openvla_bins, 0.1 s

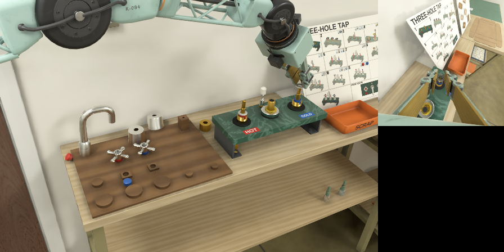R 342 -144 1157, 45 37 81, 70 41 -58, 24. Camera 720, 1 -82 -57

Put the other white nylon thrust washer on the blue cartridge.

128 132 131 128 128 128 22
